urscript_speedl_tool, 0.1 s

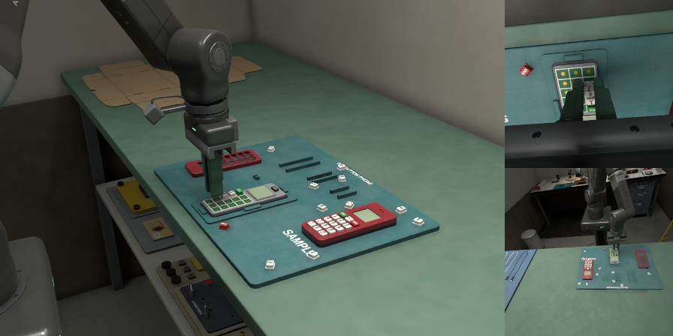R -94 463 983, 0 100 0, -42 0 91, 12. Base. Camera 507, -3 40 91, 100 6 0

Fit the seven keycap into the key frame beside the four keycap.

speedl(in_tool([-0.004, 0.003, 0.021, 0.00, 0.00, 0.00]), a=5)
rq_move(234)
set_base([0.000, 0.000, 0.00])
